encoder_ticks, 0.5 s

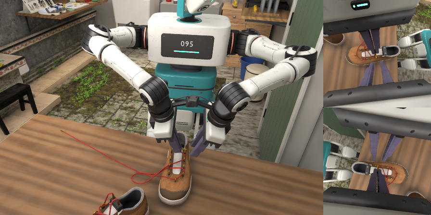R joints 106 11 -114 68 -46 75 -42, 485 2 129, -24 26 -94, 97 1 -24, 4. L joints 99 25 -101 76 -58 80 140, 485 61 132, -23 -30 -92, -97 -1 25, 24. Torso joints 318. Base. Camera 1118 31 695, -83 -11 -54, -14 99 1
3253,2173,751,2825,1522,2904,1566,4,3177,2334,894,2914,1390,2963,3639,24,318,0,0,2048

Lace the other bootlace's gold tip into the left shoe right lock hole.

3238,2369,757,2978,1539,2813,1504,0,3221,2183,854,2842,1383,3029,3702,24,318,0,0,2048
